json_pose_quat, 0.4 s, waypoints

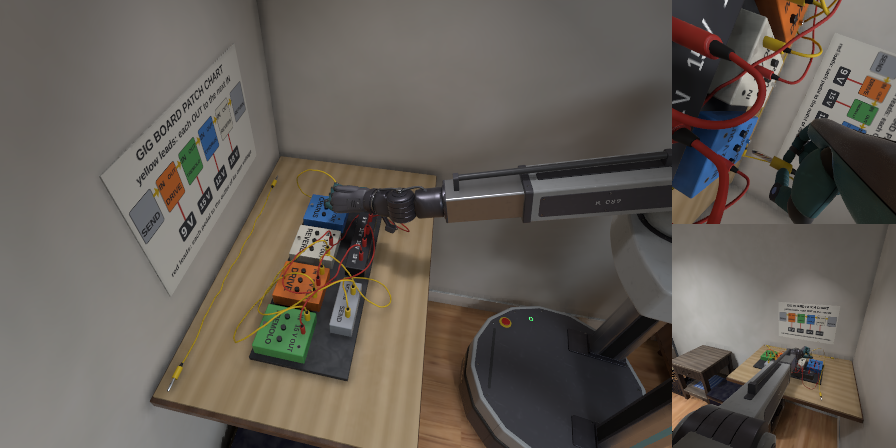R 840 46 160, 57 -75 -34, 79 61 -4, 0, tips 18 36 104, 19 59 104, 7 32 70, -8 29 64, -17 31 56. Base. Camera 548 820 902, 25 -64 -72, -94 -35 -1
{"arm": {"position": [0.840, 0.046, 0.160], "rotation": [0.509, 0.351, 0.740, -0.266], "gripper": 0.000, "thumb": [0.018, 0.036, 0.104], "index": [0.019, 0.059, 0.104], "middle": [0.007, 0.032, 0.070], "ring": [-0.008, 0.029, 0.064], "little": [-0.017, 0.031, 0.056]}, "base": [0.000, 0.000, 0.000]}

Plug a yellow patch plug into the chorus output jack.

{"arm": {"position": [0.839, 0.046, 0.127], "rotation": [0.507, 0.351, 0.741, -0.265], "thumb": [0.018, 0.043, 0.099], "index": [0.020, 0.051, 0.100], "ring": [-0.008, 0.029, 0.063], "little": [-0.016, 0.031, 0.057]}}
